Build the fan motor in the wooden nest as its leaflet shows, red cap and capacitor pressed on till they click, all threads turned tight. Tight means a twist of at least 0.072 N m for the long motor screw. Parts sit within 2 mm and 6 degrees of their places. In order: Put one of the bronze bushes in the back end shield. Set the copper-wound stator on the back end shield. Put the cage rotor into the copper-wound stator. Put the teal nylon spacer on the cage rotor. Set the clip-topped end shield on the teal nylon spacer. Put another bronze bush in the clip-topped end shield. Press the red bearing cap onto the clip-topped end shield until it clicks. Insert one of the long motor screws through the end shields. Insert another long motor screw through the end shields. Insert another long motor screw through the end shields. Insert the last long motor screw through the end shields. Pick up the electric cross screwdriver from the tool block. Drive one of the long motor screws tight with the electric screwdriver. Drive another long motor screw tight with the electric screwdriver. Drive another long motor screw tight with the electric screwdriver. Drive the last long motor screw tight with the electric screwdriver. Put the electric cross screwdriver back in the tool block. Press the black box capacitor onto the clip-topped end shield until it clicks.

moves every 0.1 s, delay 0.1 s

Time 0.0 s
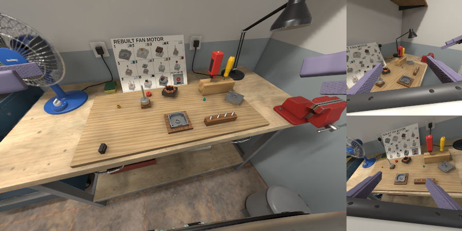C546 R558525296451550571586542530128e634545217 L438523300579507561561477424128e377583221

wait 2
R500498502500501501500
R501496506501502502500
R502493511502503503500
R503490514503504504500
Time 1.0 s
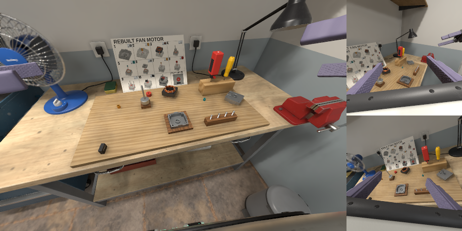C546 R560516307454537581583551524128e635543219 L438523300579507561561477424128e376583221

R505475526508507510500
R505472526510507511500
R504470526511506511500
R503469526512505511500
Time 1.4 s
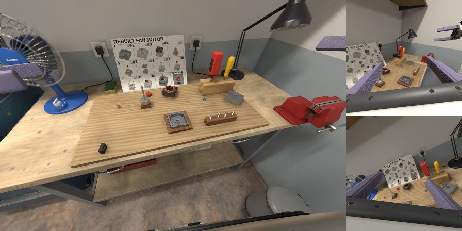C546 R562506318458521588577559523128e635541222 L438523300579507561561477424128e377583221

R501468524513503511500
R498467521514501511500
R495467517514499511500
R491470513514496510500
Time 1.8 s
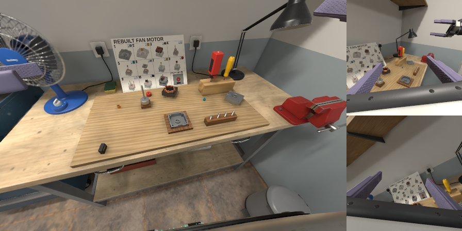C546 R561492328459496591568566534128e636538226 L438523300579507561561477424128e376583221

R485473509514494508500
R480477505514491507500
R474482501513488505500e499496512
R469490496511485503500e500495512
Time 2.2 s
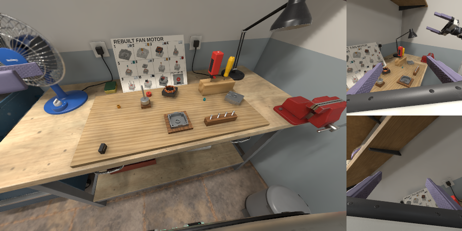C546 R552480331448470580552563557128e636536234 L438523300579507561561477424128e376583221

R464498491509483500500e500496513
R461504485508481497500e499498514
R461506478509480495500
R462505471510480493500
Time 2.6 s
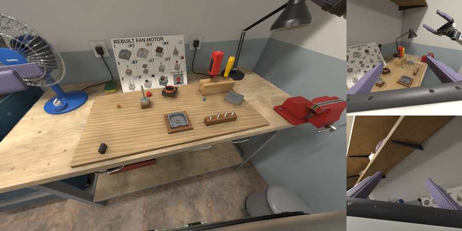C546 R535480325427463558535553578128e636535240 L438523300579507561561477424128e376583221

R464507467510481489500
R466515468508483486500
R469525472505484484500
R474533477504486481500
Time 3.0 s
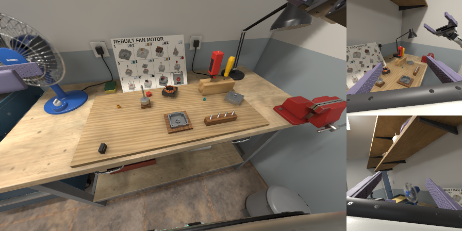C546 R522485312411471534522538590128e636534245 L438523300579507561561477424128e376583221

R479541484502489479500e496500514
R485546490501492478500e497497513 Le501500499
R491549497500495477500
R497550504498499476500
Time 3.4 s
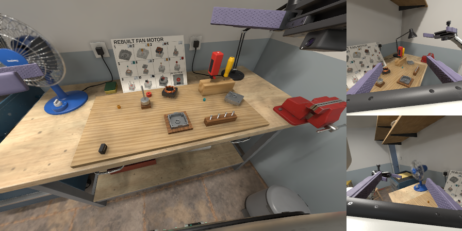C546 R513507306402505518519529594128e634534253 L438524300579507561561477424128e377583221

R503550511497502477500
R509547517498505478500
R514543521498507478500
R518539524498510480500
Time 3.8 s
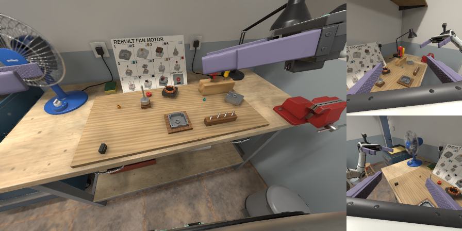C546 R515525312409534522532525592128e633534257 L438524300579507561561477424128e377583221

R521534527498512482500
R522528527498513484500
R523523527499513485500
R524519525500513487500e496501510
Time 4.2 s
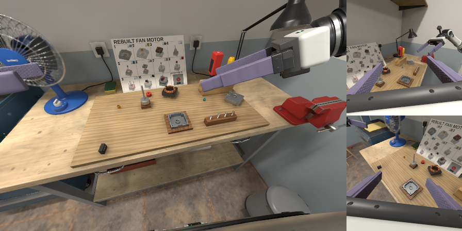C546 R526541325429559537556515582128e631533262 L438524300579507561561477424128e377583221

R524514524500513489500e497503509
R523511522500513491500
R521508519500512492500
R518505516501510494500
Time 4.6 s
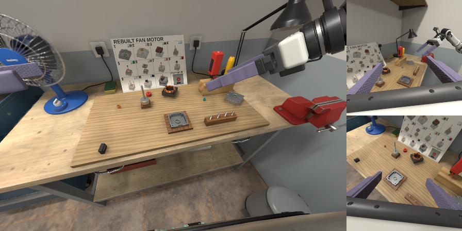C546 R535545334444568548570507571128e630533265 L438523300579507561561477424128e376583221

R515503514501509495500
R512502511501507496500
R509501508501505497500
R506501504501504499500
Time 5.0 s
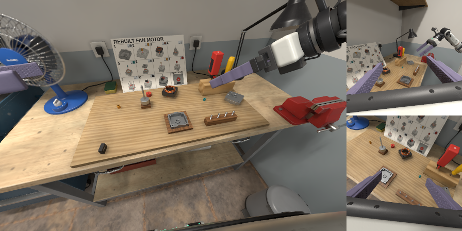C546 R542547339456571555579501562128e629533267 L438523300579507561561477424128e377583221

R503501501
hold
hold
L500502502500500500460
L499510510498498502460
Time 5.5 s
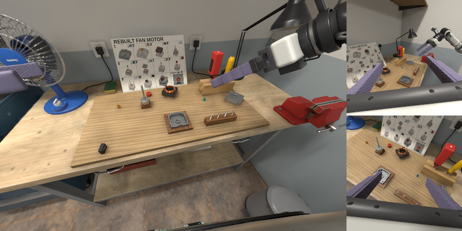C546 R543547340457570557580500560128e629533266 L438524300579507561561477424128e377583221

L497519519496496505460
L496530530494494507500
L495538538493492509460
L495541540493491510460
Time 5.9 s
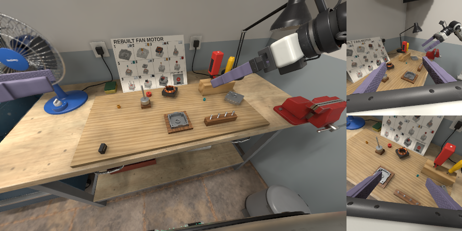C546 R543547340457570557580500560128e629533266 L437532308575516564566477429094e375580220

L494541541493490510462
L494541541492490510500
L493541541492491510500e489477517
L493541540493491510500e497488526
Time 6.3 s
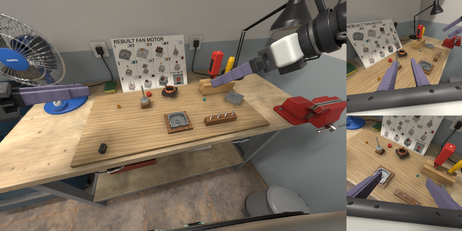C546 R543547340457570557580500560128e629533267 L435550326562534571578480441038e369570222

L493541540493490510500e504499532
L493541540493490510500e511508538
L493540541492491510500
L494540540492491510500
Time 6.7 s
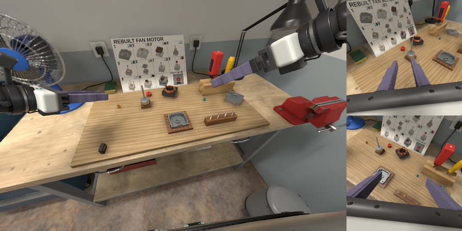C546 R543547340458570557580500560128e629533267 L432568344546550573588487454038e370569236

R500499501 L494539539493491510500
L494535535494492509500
R500500500 L495529529495493507500
L497521521496494505500
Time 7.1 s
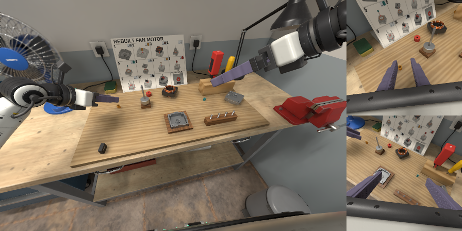C546 R543546340457570557580500560128e629532267 L429585361529564571594496466038e379574252

L498513514497496504500
L499506507
hold
hold
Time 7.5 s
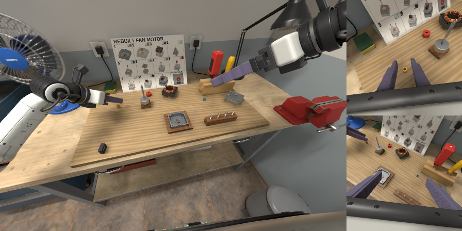C546 R543547340457570557580500560128e629533267 L429592368521569569596500471038e384575259

hold
Le495492499
Le489484498
Le488481498
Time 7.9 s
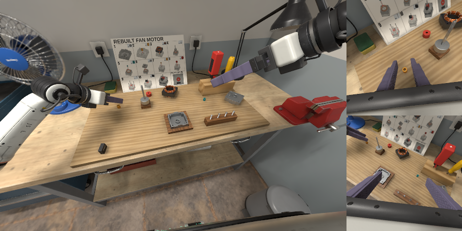C546 R543547340457570557580500560128e629533267 L429592368521569570596500471038e383574258

L500500500e489481499
Le491484499
hold
hold
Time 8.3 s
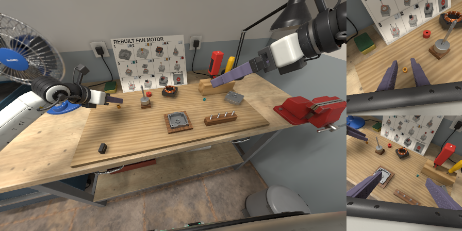C546 R543547340457570557580500560128e629533267 L428592368521569570596500471038e378565258

hold
L499508500
L498515500
L498516500
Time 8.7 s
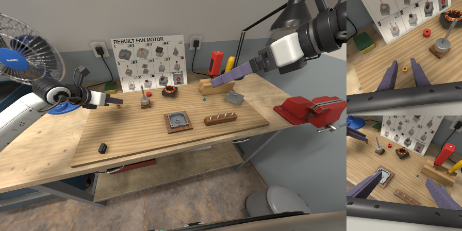C546 R543547340457570557580500560128e629533267 L428595368521569569596500471038e378567257

L499512500
L500507499
hold
hold
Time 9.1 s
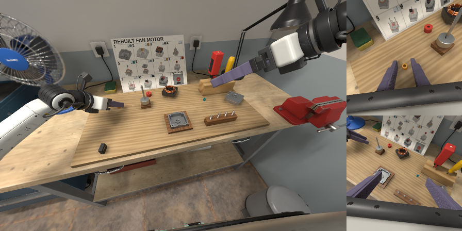C546 R543547340457570557580500560128e629533267 L428599367521569569596500471038e378568256

hold
L500500500500500500462
hold
hold
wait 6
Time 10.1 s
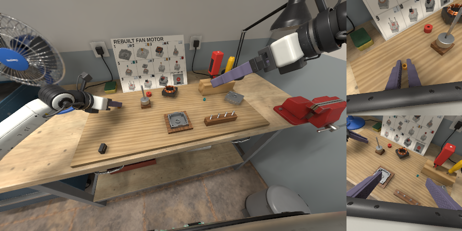C546 R543547340457570557580500560128e629533267 L428599367521569569596500471015e378568256

hold
L502494500
L506484498
L519481494500502500500
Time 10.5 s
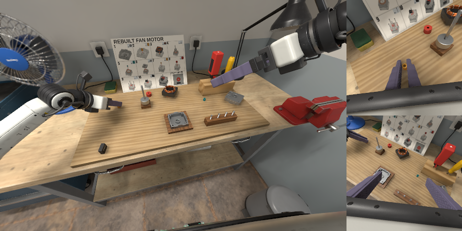C546 R543547340457570557580500560128e629533267 L429597367521569570596500471015e378568256

L537485488500505500500
L548491485500506500500
L550494484500507500500
L551496483500507500500
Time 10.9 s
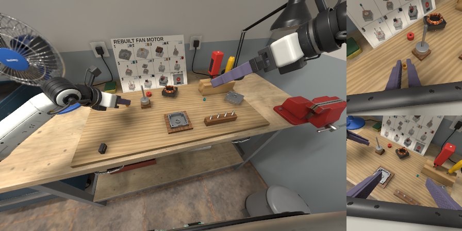C546 R543547340457570557580500560128e629533267 L445591362526569568593500465015e381567261

L551496483500507500500
L552496483500507500500
L552495483500507500500
L551496483500507500500
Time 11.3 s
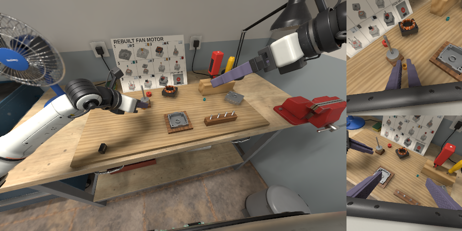C546 R543547340457570557580500560128e629533267 L468589354533569565589500455015e388570268

L551496482500507499500
L551496482500507499500e526500520
L551495483500507500500
L546500485500506500500
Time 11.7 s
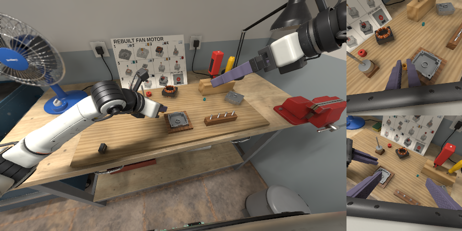C546 R543547340457570557580500560128e629532267 L491587346539568561584500446015e399571277

L537509488500505500500
L524515492
L511516496500502499500
L503511498
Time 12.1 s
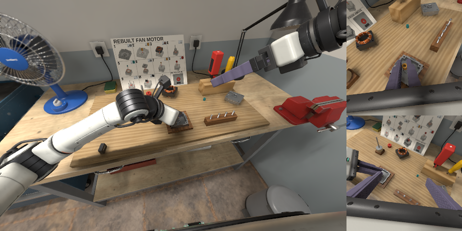C546 R543547340457570557580500560128e629533267 L505592342543568559580500441015e410574281

L500505500
L500501500
hold
hold
L499502500
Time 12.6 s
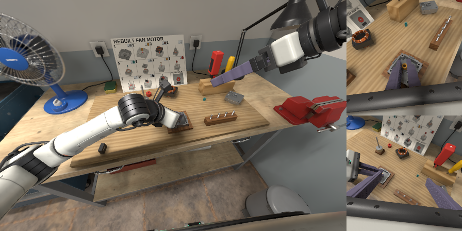C546 R543547340457570557580500560128e629533267 L505593341544568558580500440015e409575280

L499505500
L500505500
L500504500
L500504500
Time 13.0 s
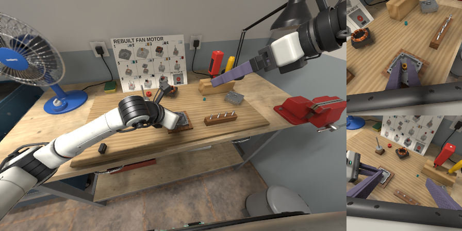C546 R543547340457570557580500560128e629533267 L505595341544568558580500440015e409576279

L500504500
hold
hold
hold
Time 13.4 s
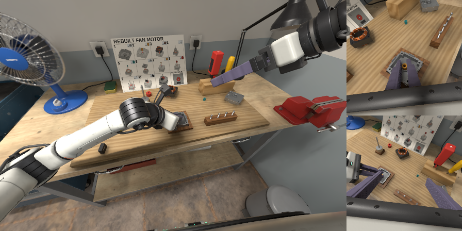C546 R543547340457570557580500560128e629533267 L505596341544568559580500440015e409577279

L500503500
L500505500
hold
hold
L500500500500500501511
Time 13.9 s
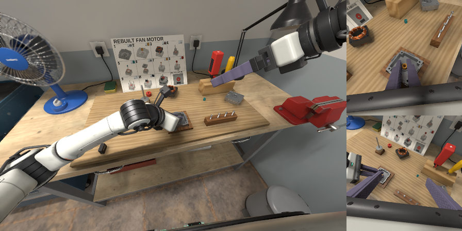C546 R543547340457570557580500560128e629533267 L505598341544568559580500440015e409577278

hold
hold
hold
L500499500
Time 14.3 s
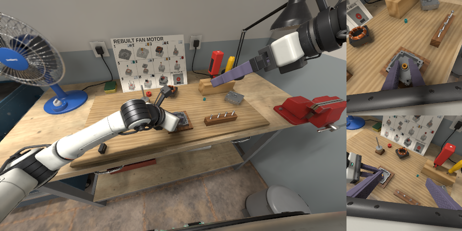C546 R543547340457570557580500560128e629533267 L505598341543569559580501440026e409577279

L500494500
L500489499
L500489499
L500491500
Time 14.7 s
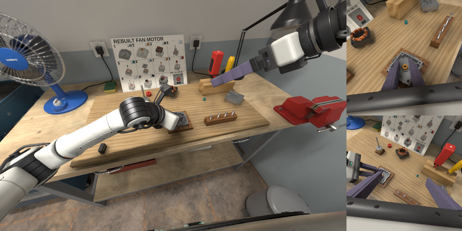C546 R543547340457570557580500560128e629533267 L505595341543569559580501440026e409576280

L500495501
hold
L500500500
hold
L500498500500499500540
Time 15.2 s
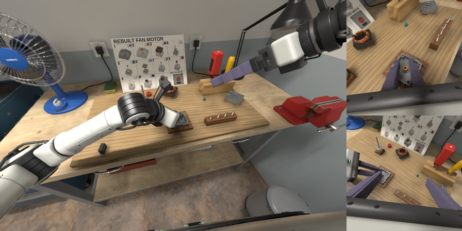C546 R543547340457570557580500560128e629533267 L505593341543569559580501440026e410575280

L500489502500499500540
L499480507500499500540
L496480523500497500540
L493484539501494499540
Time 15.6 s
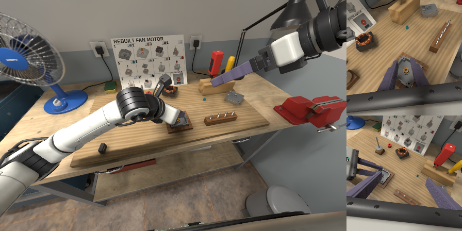C546 R543547340457570557580500560128e629533267 L505588343542569559581501441047e411572282

L491492547501492499528
L490500550501491499500
L491503551502491499500
L490504552502491500500
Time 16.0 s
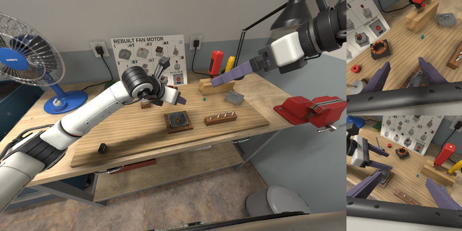C546 R543547340457570557580500560128e629533267 L501584362537568564587500450093e416568287

L490504552502491500500
L490504550502492499500
L491503543502493499500
L492502536502494500500
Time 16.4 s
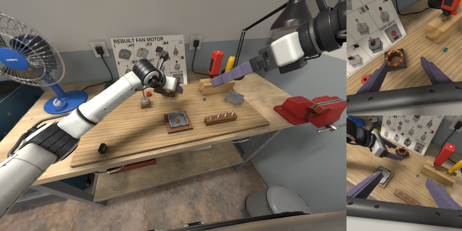C546 R543547340457570557580500560128e629533267 L497586385529567569592500462094e424564291

L495501526502495500500
L497501517501497500500
L498501508501498500500
hold
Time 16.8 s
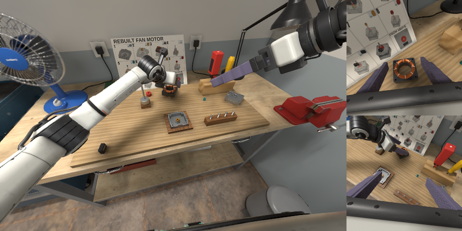C546 R543547340457570557580500560128e629533267 L495587397524566572595500468094e431560293

hold
hold
L500507500
L500514500
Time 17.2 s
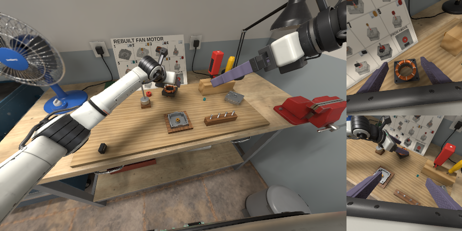C546 R543547340457570557580500560128e629533267 L495587397523565572595500469094e431560293

L500518500
L500517500
L500514500
L500510500
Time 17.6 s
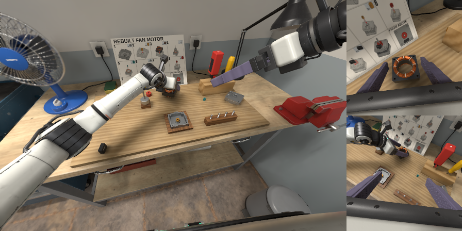C546 R543547340457570557580500560128e629533267 L495595397523565572595500469094e432564292

L500505500
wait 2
L500500500500500500460
L500500500500500500460
L500500500500500500460
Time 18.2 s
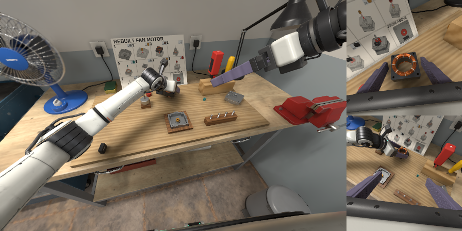C546 R543547340457570557580500560128e629533267 L495597397523565572595500469094e432565292

hold
L500500500500500500460
L500500500500500500490
L500498499500500500490
L500489498500500500490
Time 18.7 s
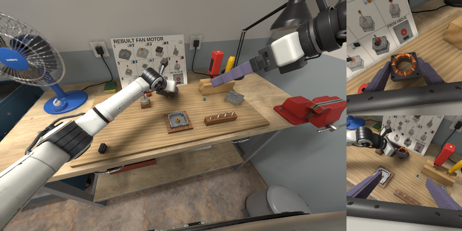C546 R543547340457570557580500560128e629533267 L495597397523565572595500469075e431565291

L501478496500502500500
L504467487501508499500
L506467476501513499500
R500499499500500499500 L507479470501516500500
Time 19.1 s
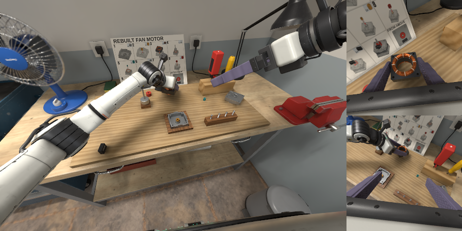C546 R543547340457570557580500560128e629532266 L496588393529566570592500462076e426562291

R500500499 L508491468501517500500
L508497467501517500500
L508496467501518499500
L508495466500518499500
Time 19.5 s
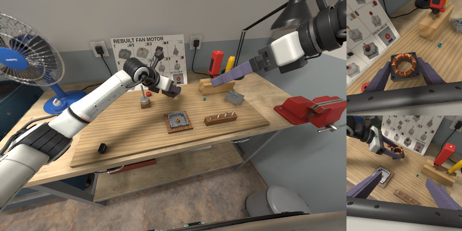C546 R543547340458571557580500560128e629532267 L498586380543566562582501442076e418564289

L507496466500518499500
L508496466501518499500
L507496466501517499500
L507496466500517500500
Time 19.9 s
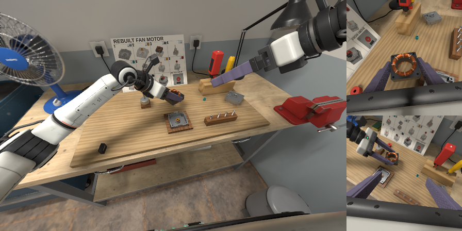C546 R543547340458571557580500560128e629532267 L501585366559566547563500422076e410566285

L507496466500518500500
L507496466501518499500
L505497467501516499500
L505500470500514499500
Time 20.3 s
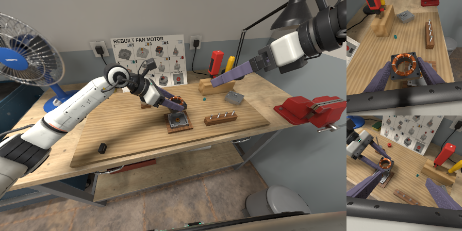C546 R543547340458571557580500560128e629532267 L504585351569566530540500408076e406567283

L504505477500512499500
L503508486500508499500
L501509494
L500505498
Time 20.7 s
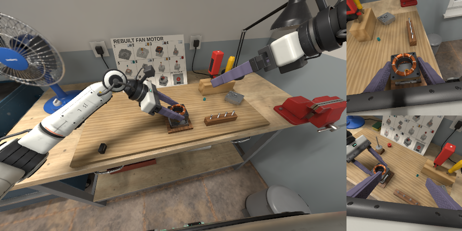C546 R543547340458571557580500560128e629532267 L506588341573566517523500403076e405569281

hold
hold
hold
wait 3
L500500500
